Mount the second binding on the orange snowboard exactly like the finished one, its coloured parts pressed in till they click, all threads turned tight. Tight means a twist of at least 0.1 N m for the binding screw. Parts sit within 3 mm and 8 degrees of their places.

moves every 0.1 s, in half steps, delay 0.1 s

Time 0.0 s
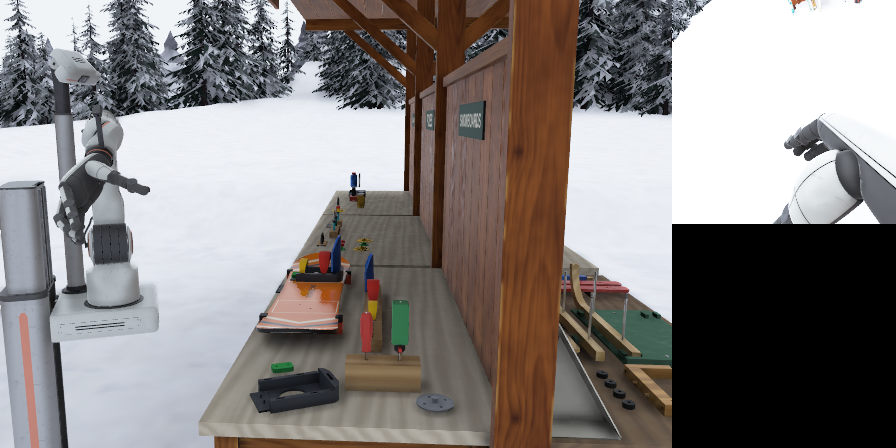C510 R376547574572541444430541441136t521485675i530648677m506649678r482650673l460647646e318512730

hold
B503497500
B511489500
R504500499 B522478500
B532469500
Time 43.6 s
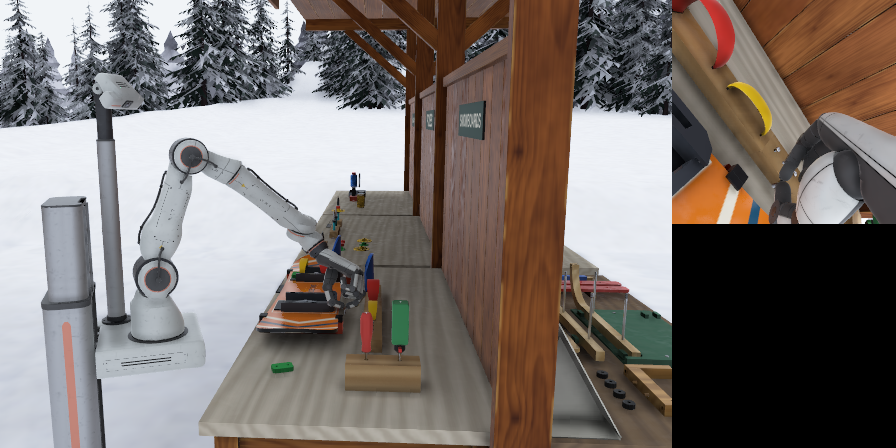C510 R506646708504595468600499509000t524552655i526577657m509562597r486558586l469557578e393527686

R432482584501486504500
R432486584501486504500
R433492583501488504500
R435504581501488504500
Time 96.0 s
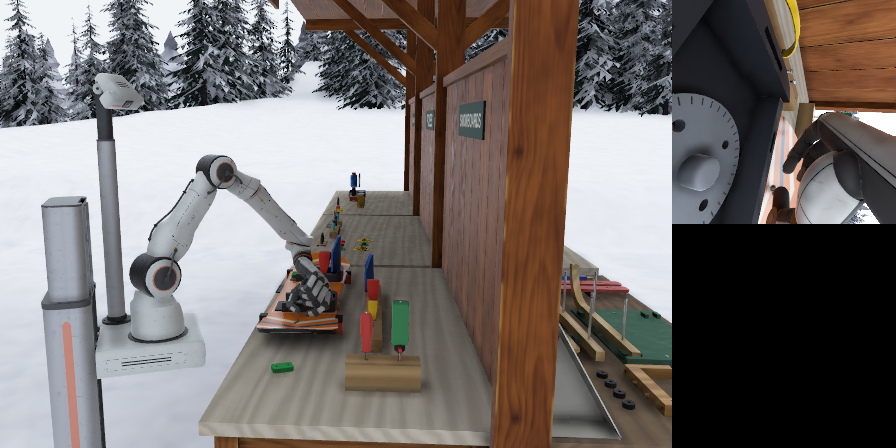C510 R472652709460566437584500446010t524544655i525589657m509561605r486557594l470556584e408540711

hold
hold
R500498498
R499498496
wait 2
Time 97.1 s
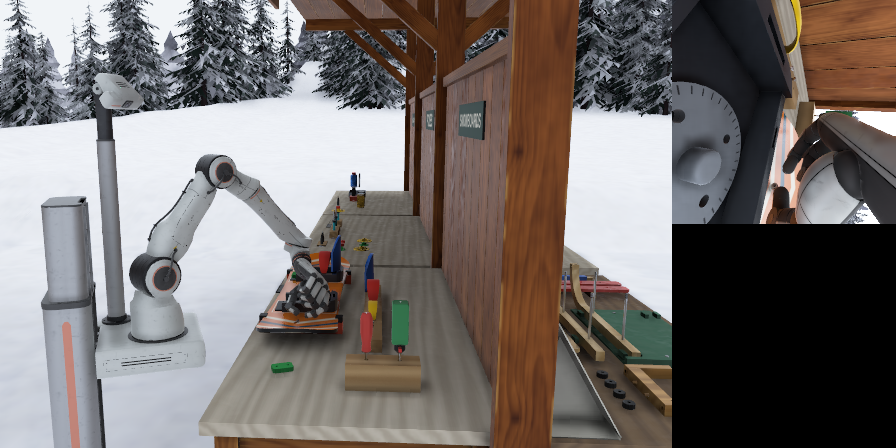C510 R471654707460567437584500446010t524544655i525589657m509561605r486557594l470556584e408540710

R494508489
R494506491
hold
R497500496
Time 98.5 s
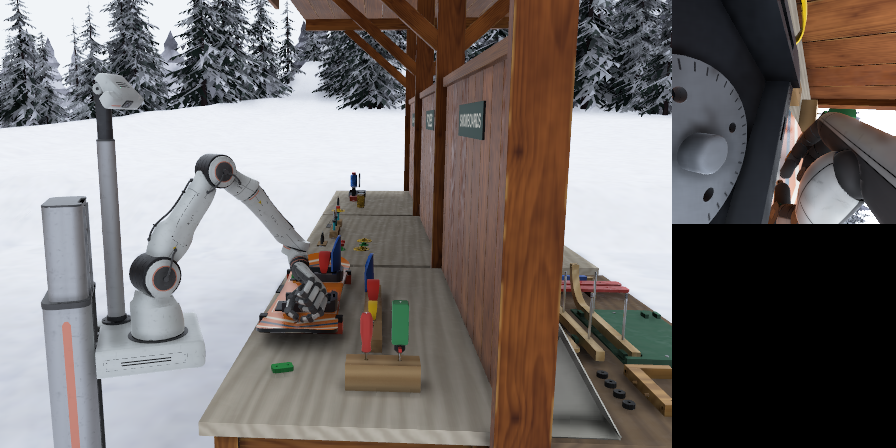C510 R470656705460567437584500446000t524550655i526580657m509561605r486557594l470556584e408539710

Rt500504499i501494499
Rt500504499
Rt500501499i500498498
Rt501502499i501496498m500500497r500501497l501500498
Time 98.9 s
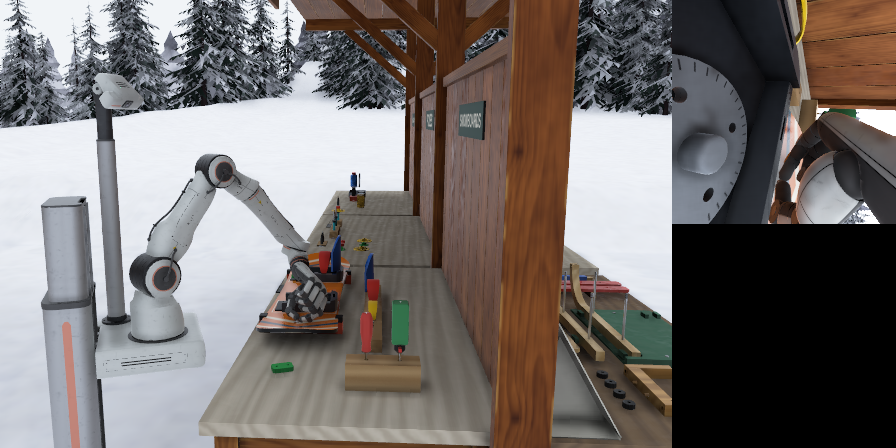C510 R470656705460567437584500446000t524553655i526577658m509561605r486557594l470556584e408539710

Rm500500496r500500496l501500496
Rm500500495r500500496
Rm500500496r500500496l500501497
hold
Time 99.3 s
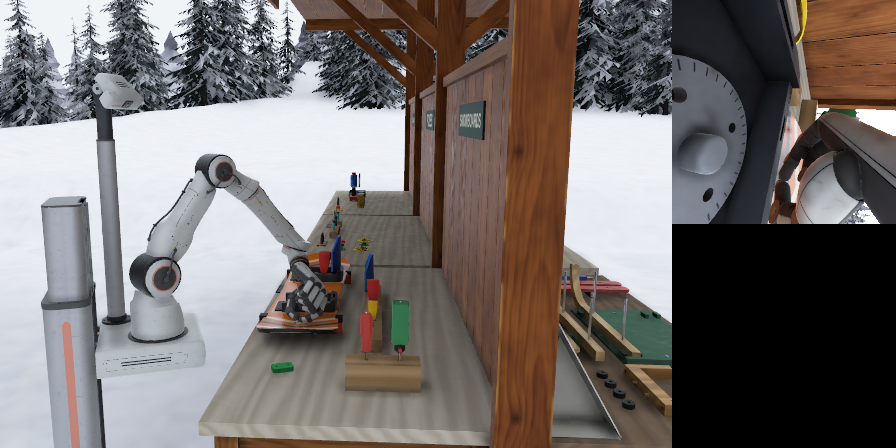C510 R470656705460567437584500446000t524552655i527576658m509562600r486557590l470556581e408539710

Rm500501497r499501497l500501498
hold
hold
R500494502
R503488505
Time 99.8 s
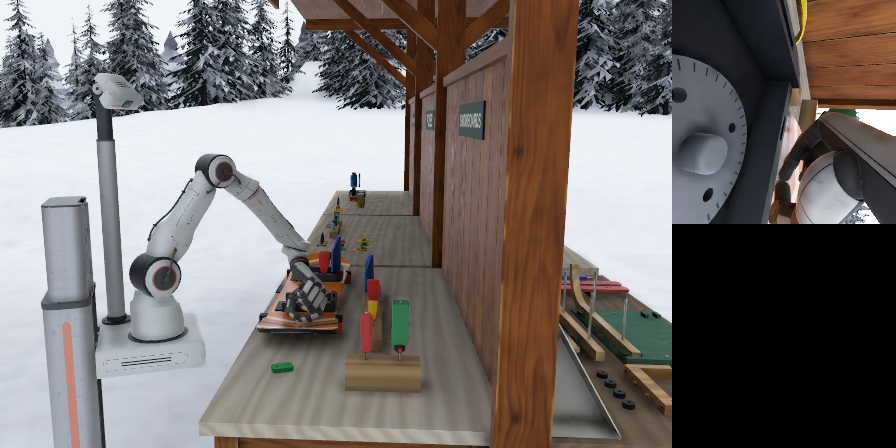C510 R470656705460567437584500446000t525552655i527576658m509563597r486558587l469557579e408539710

R503476505
R503466504
R502462502
R500464500
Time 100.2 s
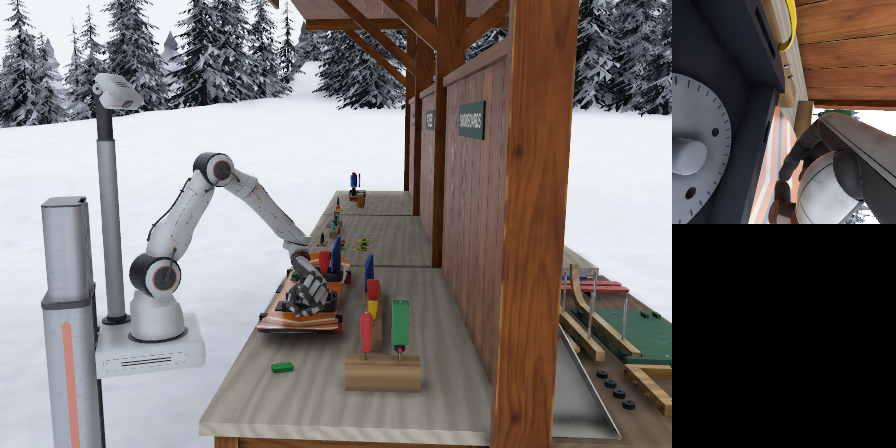C510 R471649707460567437584500446000t525552655i527576658m509563597r486558587l469557579e406538708

R498478498
hold
hold
hold
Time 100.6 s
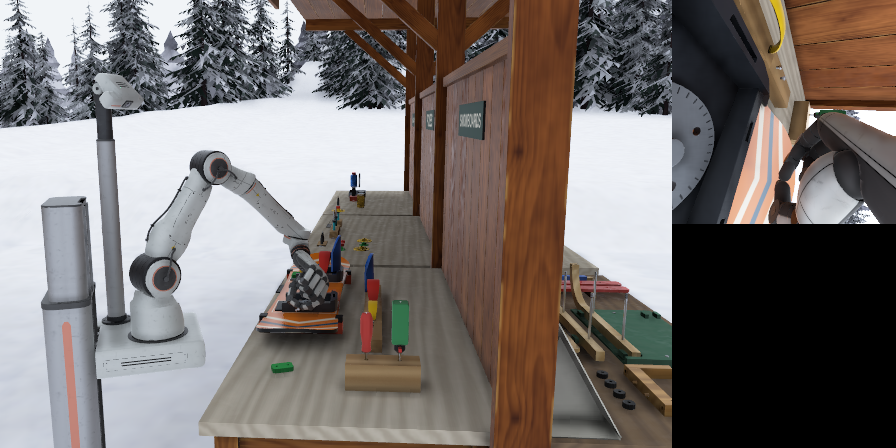C510 R470647707460567437584500446000t525552655i527576658m509563597r486558587l469557579e405537707

R502498508507500496500
R502496520514500491500
R504492530522498487500
R504490538527498484500
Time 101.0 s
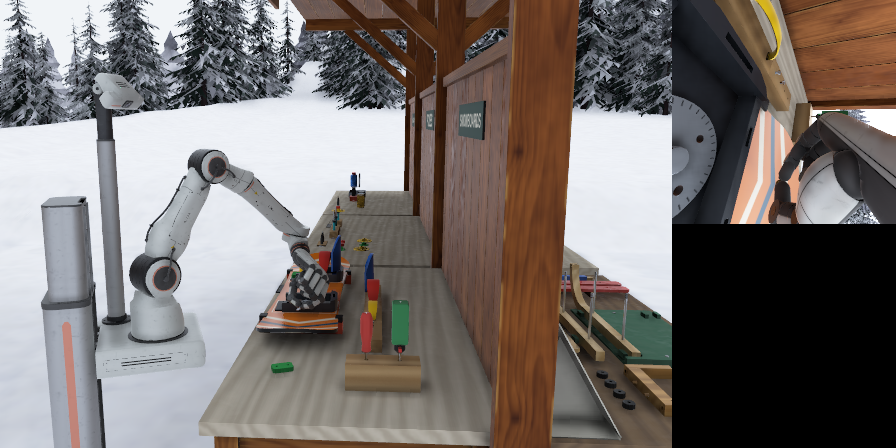C510 R471647711464575444585500447000t525552655i527576658m509563597r486558587l469557579e402535705

R505486542529498482500
R505486544531498481500
R505486542531500481500
R505484542533500481500
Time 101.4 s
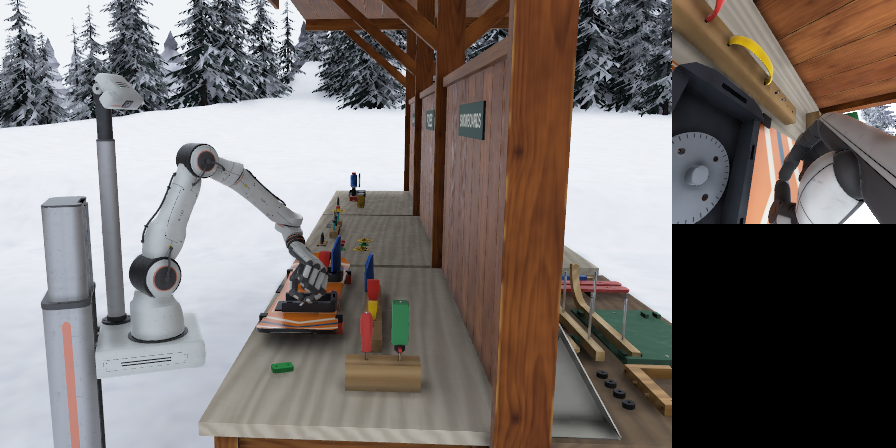C510 R473645721475588459585500448000t525552655i527576658m509563597r486558587l469557579e396531701

R505486542531498481500
R507486542531498481500
R507488542533498481500
R505490542533498481500
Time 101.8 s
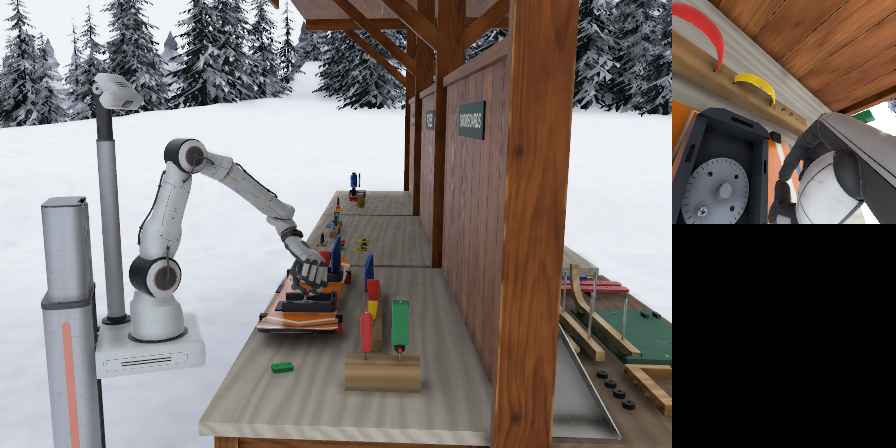C510 R475643732488597480586500449000t525552655i527576658m509563597r486558587l469557579e389527695

R505492542531498481500
R507496542531498483500
R506502540531498483500
R506506540533498481500
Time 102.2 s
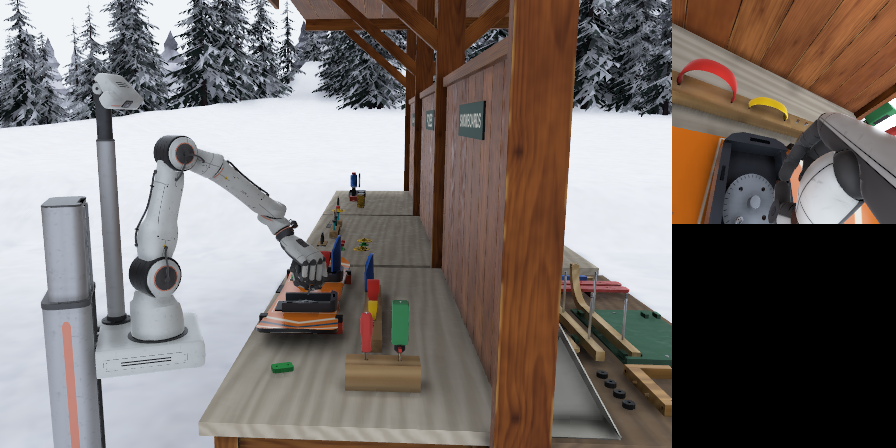C510 R478643744503600506587500450000t525552655i527576658m509563597r486558587l469557579e382525689

R505514536531498481500
R502522530529498484500
R502524518524498487500
R500520508517500492500
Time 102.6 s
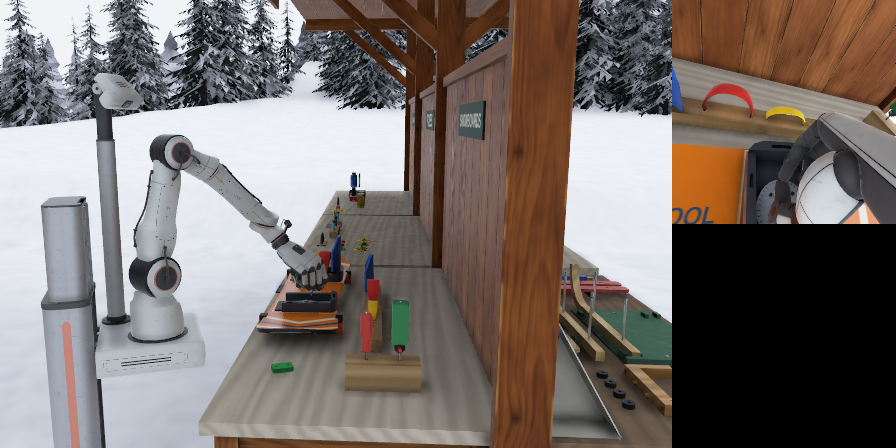C510 R479646752514596524587500452000t525552655i527576658m509563597r486558587l469557579e381524688

R498510502509500496500
hold
hold
R501506496
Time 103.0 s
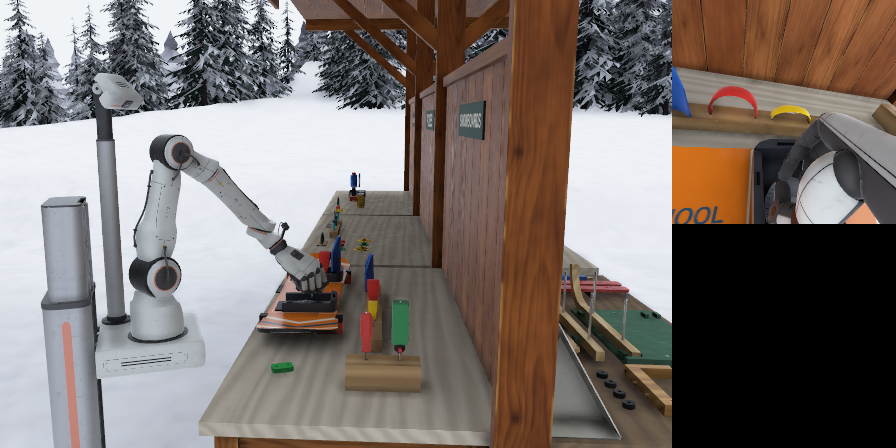C510 R479648753516594530588500452000t525552655i527576658m509563597r486558587l469557579e381524688

R503512493
R503514493
R501512496
R499510496
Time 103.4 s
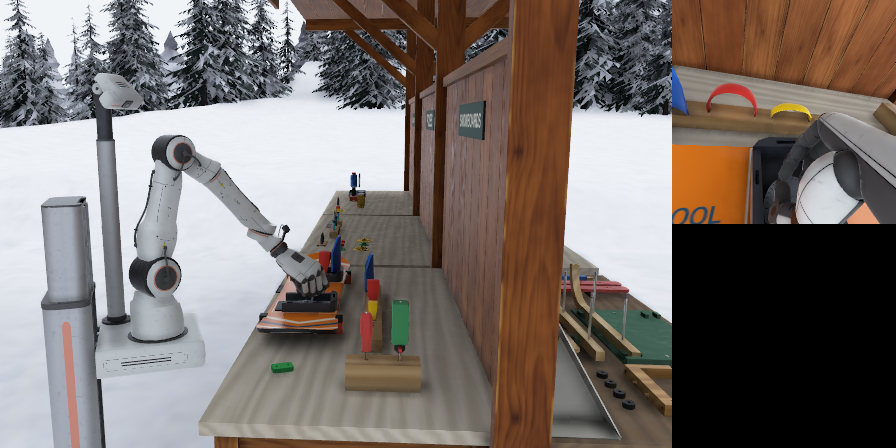C510 R480651752516594530588500452000t525552655i527576658m509563597r486558587l469557579e383525689

R497508496
R497508496
R499506496
R500502498
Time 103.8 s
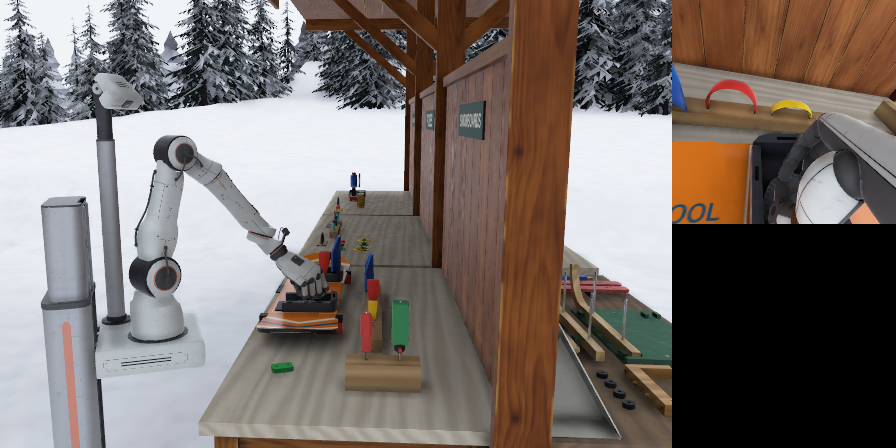C510 R480653752516594530588500452000t525552655i527576658m509563597r486558587l469557579e383525690

hold
hold
hold
R500500498
R498502498
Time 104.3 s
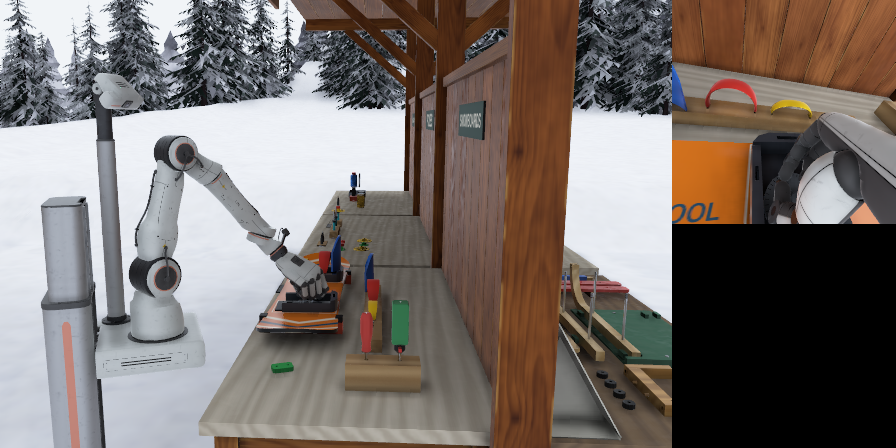C510 R480653752516594530588500452000t525552655i527576658m509563597r486558587l469557579e384525690

R498502498
R500502498
R500502498
R500502498
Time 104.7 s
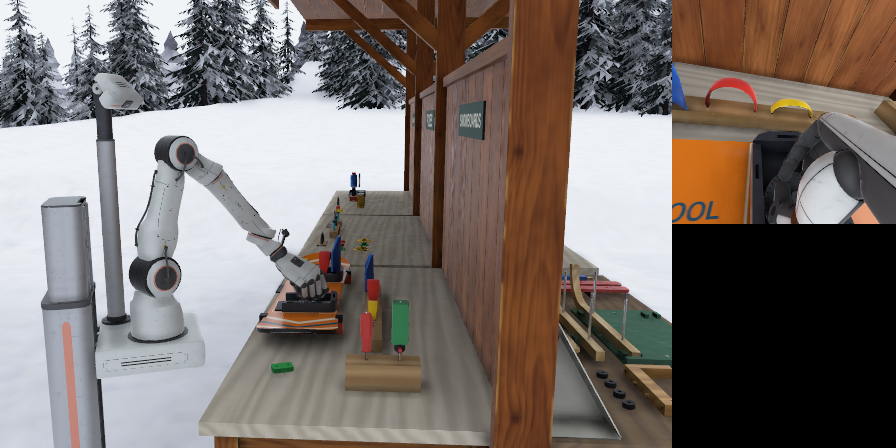C510 R480654752516594530588500452000t525552655i527576658m509563597r486558587l469557579e384525691

hold
R500500498
R500500498
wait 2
R497500496
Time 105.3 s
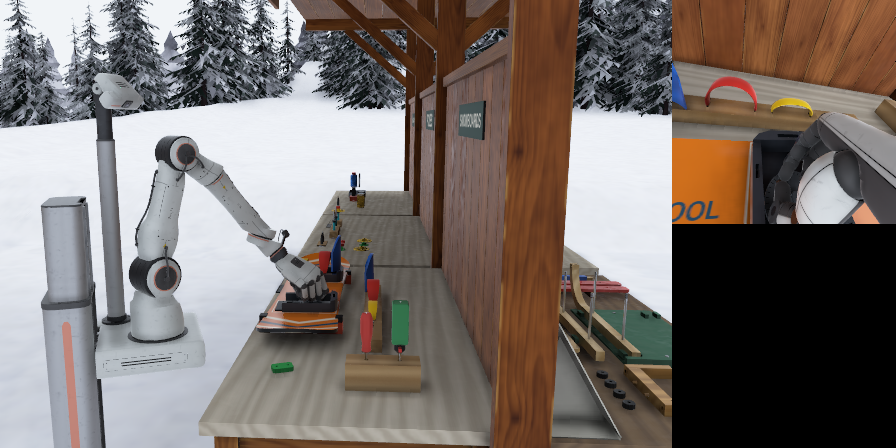C510 R480654752516594530588500452000t525552655i527576658m509563597r486558587l469557579e384525691

R495500495
R495500495
R497500495
R497500495t500503499i500497499r500501499l501500499
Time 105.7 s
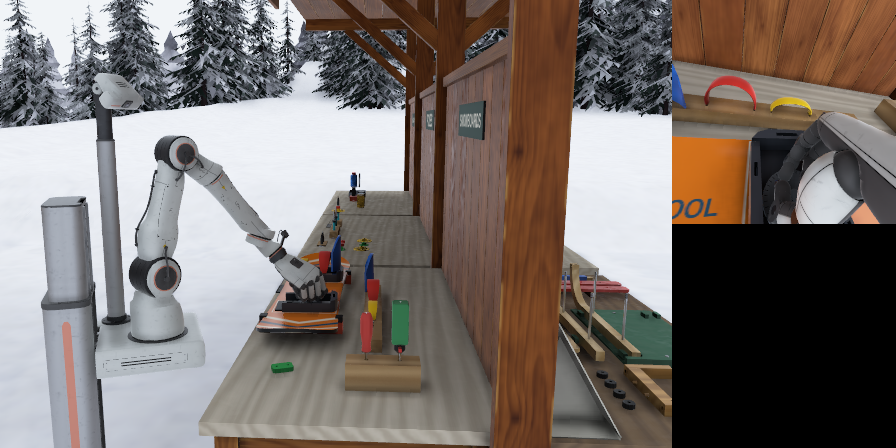C510 R479655751516594530588500452000t525553655i527574657m509563597r486558587l469557579e384525691

Ri500498499
R499500496
R502500498i500498499
hold
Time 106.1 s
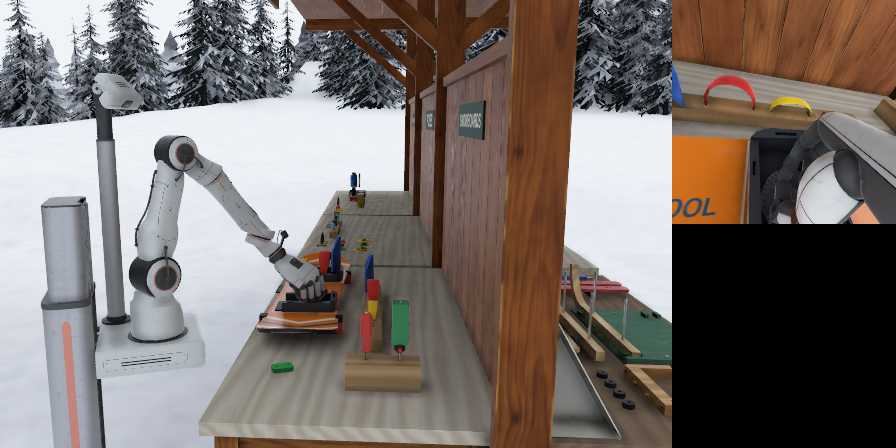C510 R479655751516594529588500452000t525555654i527573656m509562597r486558586l470557578e384525690

R502500500
hold
R500500502
R498500502
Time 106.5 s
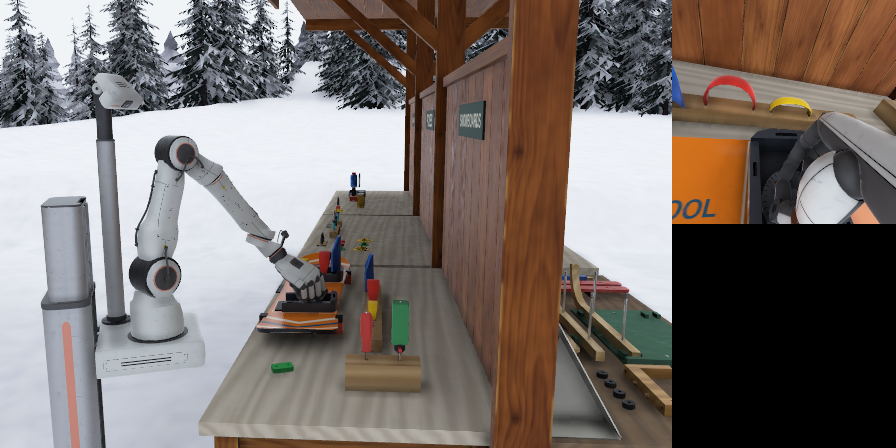C510 R479655751516594529588500452000t525555654i527573656m509562597r486558586l470557578e384525691

R496500501
R496500499
R497500496
R499500496
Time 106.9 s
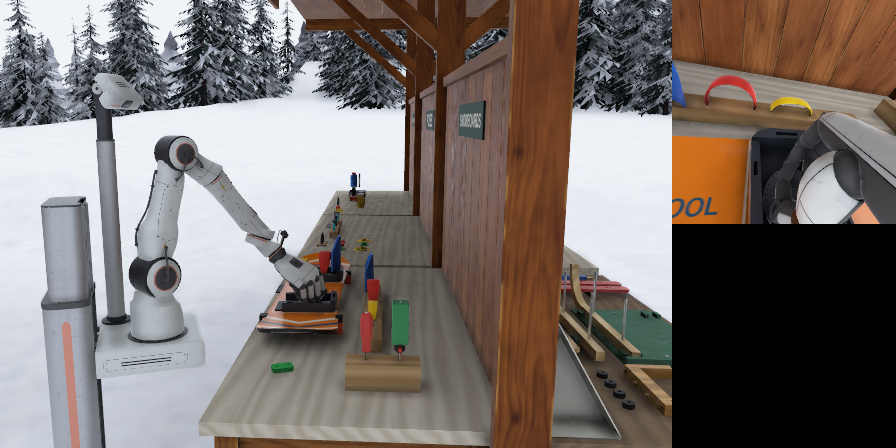C510 R479655751516594529588500452000t525555654i527573656m509562597r486558586l470557578e384525691

hold
R502500498
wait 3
Rt500500499i500502500m500500502r500500502l501499502
Rt500497500i499507500m500499505r500498504l501498504
Rt500495500i499510500m500500508r500499507l500499506
Rt500495501i499509501r500500506l500499505
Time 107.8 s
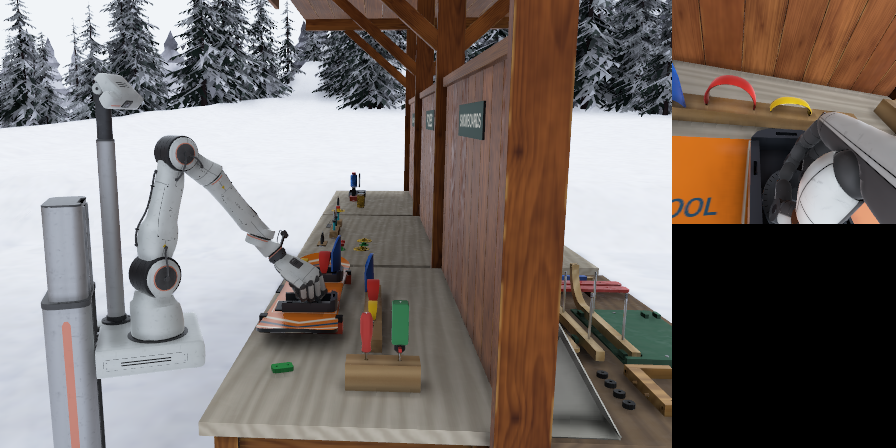C510 R479655751516594529588500452000t525554654i527575656m509562599r486557588l470556579e384525691

Rr500500504
Rr500501504
hold
R500498498
R500486498498498502500
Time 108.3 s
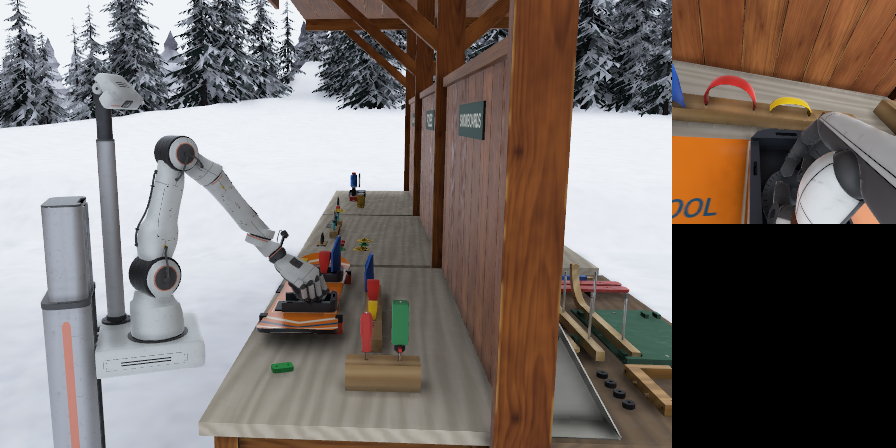C510 R479654751517594529587500452003t524549655i526584657m509562605r486557595l470555585e384525691

R502476500495496503500
R504476501485494505500r500500499
R504484501475490509500r500500498
R503492504472488512500
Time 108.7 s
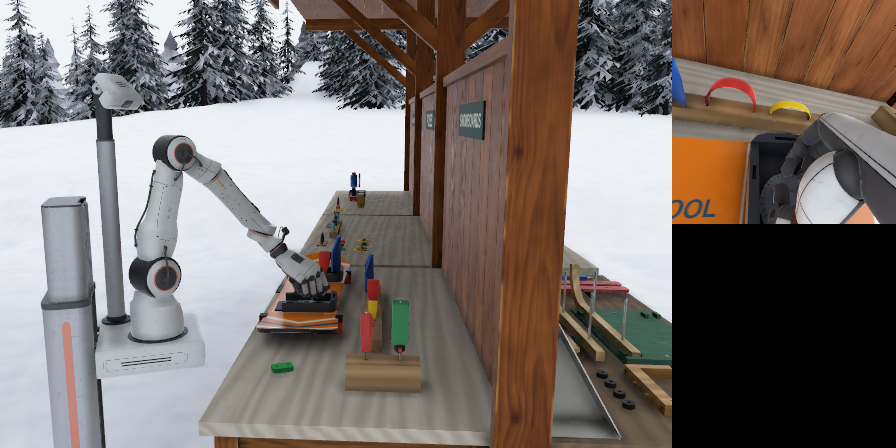C510 R479651751512597521589498455003t524549655i526584657m509562605r486557595l470555584e384525691

R503494504472488512500
R503492504471488510500
R503492504472488512500
R503494504472488512500
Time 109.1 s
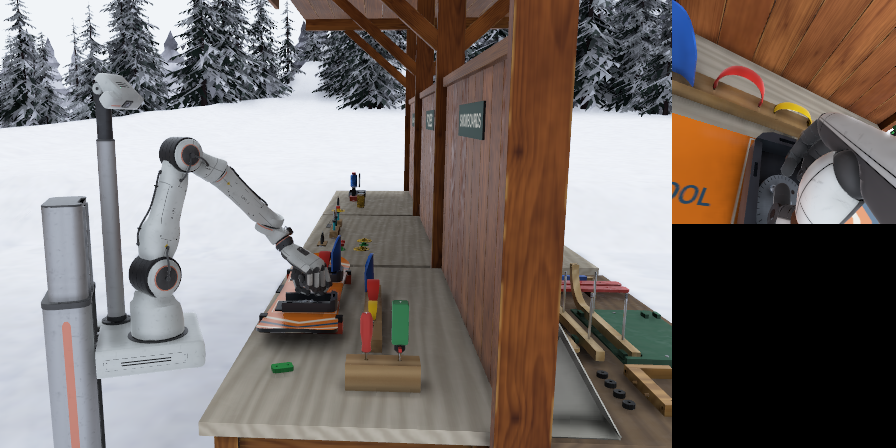C510 R479650751504600503593497462003t524549655i526584657m509562605r486557594l470555584e387527695

R502496502470486512500
R502494502471488510500
R502494502475490509500
R502496502481492508500
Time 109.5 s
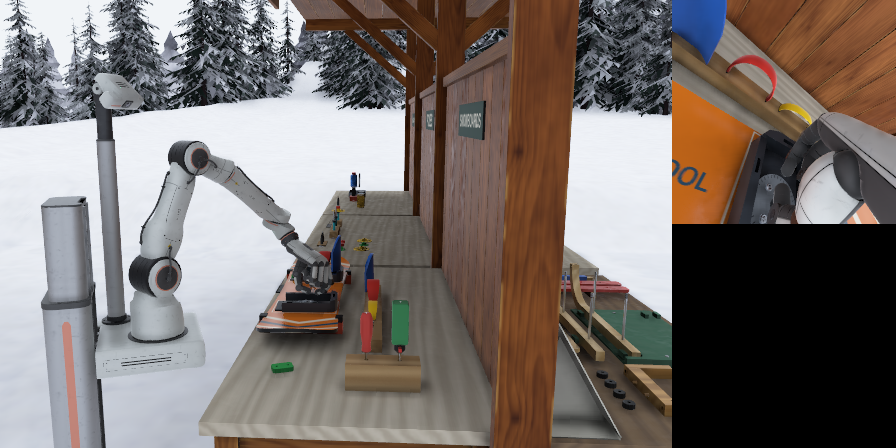C510 R480649750496598481596499471003t524549655i526584657m509562605r486557594l470555584e391530701

R500498500487494505500
R500498500492496502500
R500498498
hold
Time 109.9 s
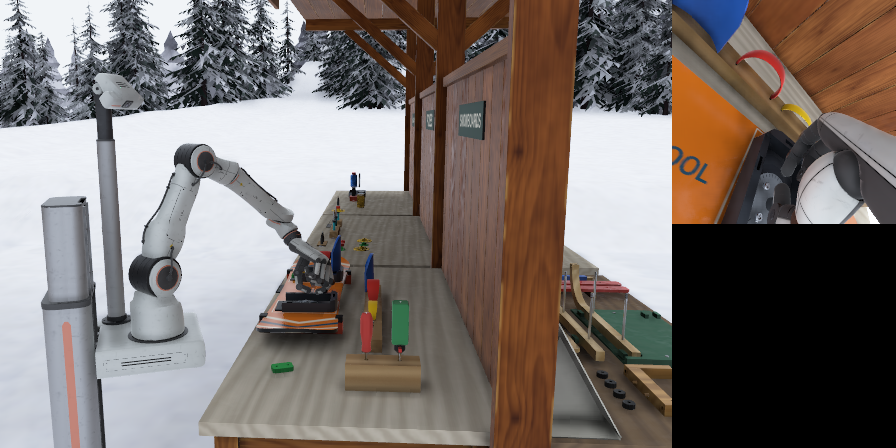C510 R480648750493595469597500476003t524549655i526584657m509562605r486557594l470555584e394532705

hold
R519490492506494499500t500495500i499505500
R542482485510486498500t499489500i498511499
R563476479514480499500
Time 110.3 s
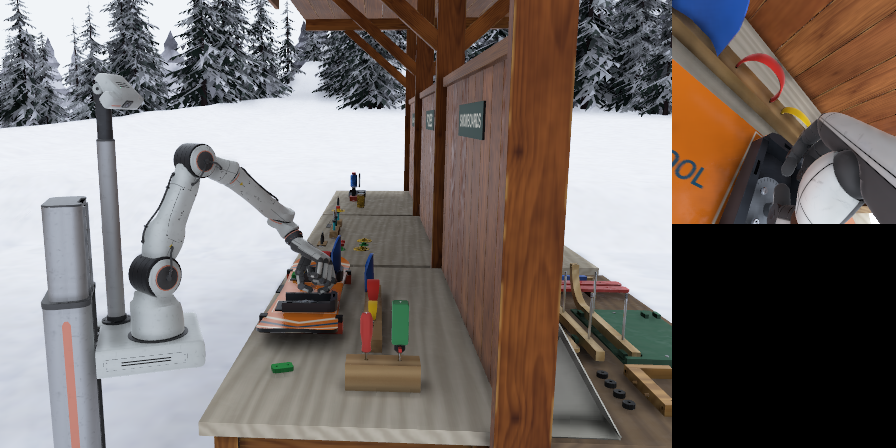C510 R483647750494596471598500479006t524547655i525587657m509562605r486557594l470555584e394531704

R571476477516476499500
R559486480516478497500i500502500
R540502484512484498500
R518508490507492496500
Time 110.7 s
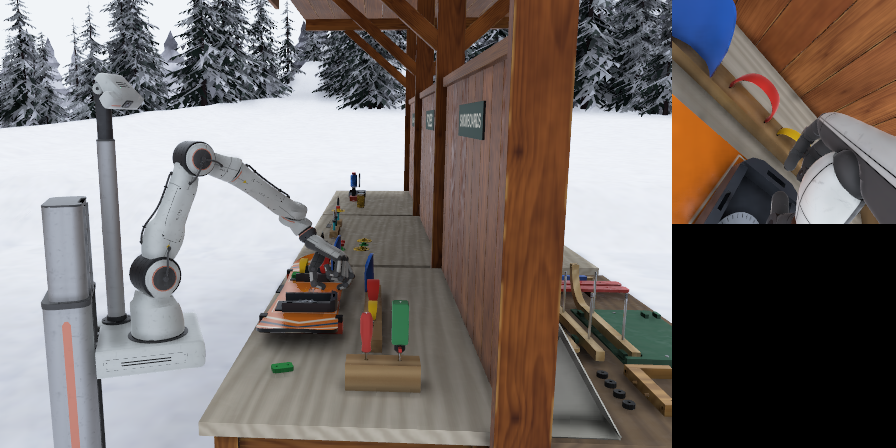C510 R497644746498598481600501497019t523538655i524595656m509562605r486557594l470555584e395529697

R505502497
hold
hold
R500512498
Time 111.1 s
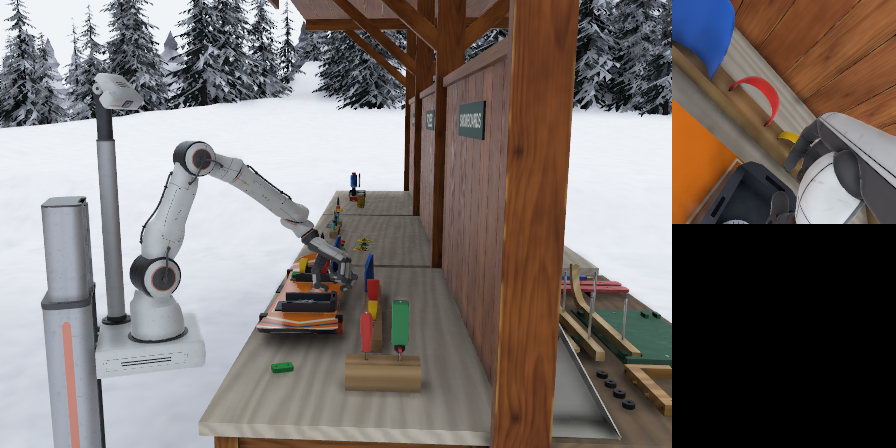C510 R498645746500598482600500497019t523538655i524595656m509562605r486557594l470555584e395529697

R500524498
R499528496
R497522496
R498512498
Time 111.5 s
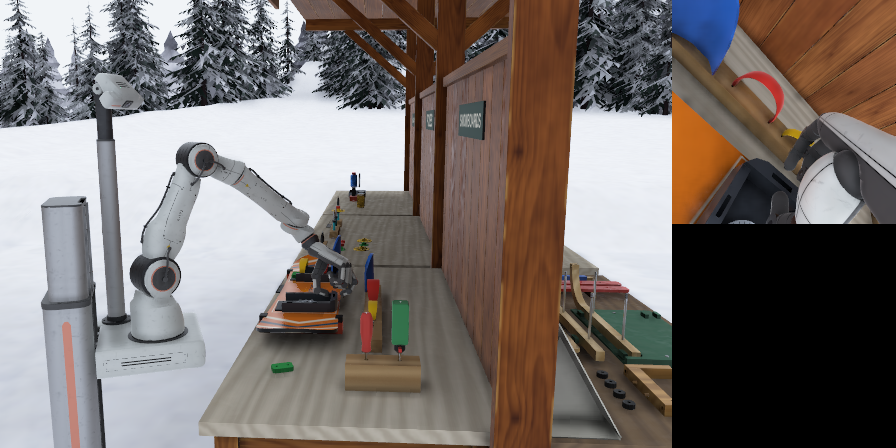C510 R498651746500598482600500497019t523538655i524595656m509562605r486557594l470555584e397530698

hold
hold
Rt501505500i500498500
Rt501507500i500496501
Rt501506500
